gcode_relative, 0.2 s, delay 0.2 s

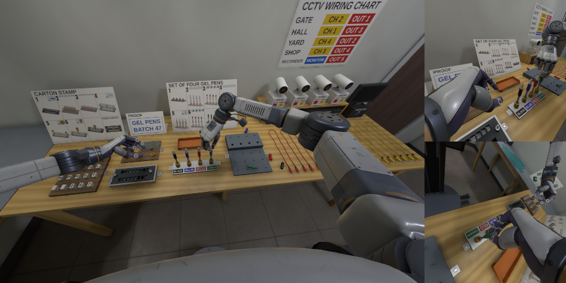R 543 -54 137, 0 0 -100, -52 86 0, 2, tips 15 39 124, 23 55 125, 6 57 125, -9 40 59, -21 39 54. L 534 250 174, 3 -73 -68, -92 24 -30, 10, tips 15 -29 124, 15 -64 125, 7 -44 74, -10 -40 66, -21 -39 60. Base. Head -7 49. Camera 128 -8 656, 66 -8 -75, -12 -99 0

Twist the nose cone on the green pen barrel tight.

T1 G91 G1 X-0.4 Y-0.4 Z0.1 A0.3 B0.1 C-18.2 S0.0
T1 M100 (little) -0.4 1.0 -1.1
T2 G91 G1 X0.0 Y0.0 Z0.0 A0.0 B0.0 C0.0 S10.2
